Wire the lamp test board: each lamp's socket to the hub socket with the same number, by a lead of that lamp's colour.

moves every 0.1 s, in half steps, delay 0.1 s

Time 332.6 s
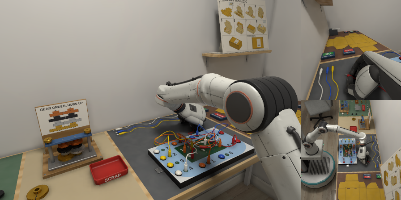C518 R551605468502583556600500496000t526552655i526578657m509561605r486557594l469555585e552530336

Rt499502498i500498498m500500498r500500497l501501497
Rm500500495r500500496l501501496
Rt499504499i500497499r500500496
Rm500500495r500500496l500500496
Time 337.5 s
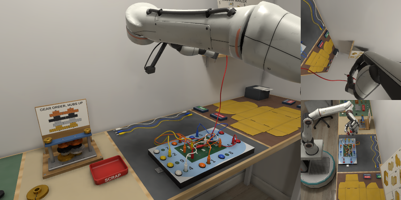C518 R557512409595531498505491599000t525553655i526577657m510564589r485561580l469559573e560512299

R501500498498502499500i500498499m499499503r500499502l501499502
Rm500499504r500499503l501498503
Rm500499504
R503498499
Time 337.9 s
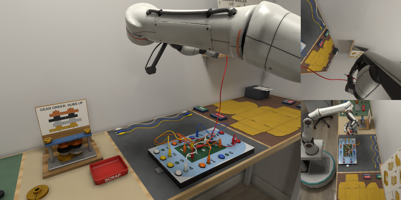C518 R557512409595530498505492600000t525553655i526577657m509563592r485560582l469558574e560512299

Rt501503499m500500502r500500501l501500501
hold
hold
hold
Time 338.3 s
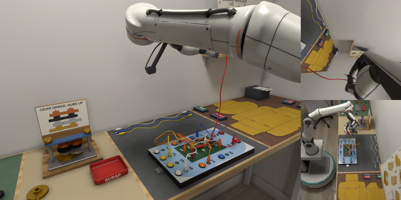C518 R557512409595530497505492599000t525553655i526578657m509562594r485560584l469558576e560512299

hold
hold
hold
hold
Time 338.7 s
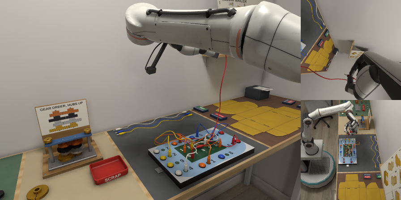C518 R557512409595530497505491599000t525553655i526578657m509562594r485560584l469558576e560512299

hold
hold
hold
hold
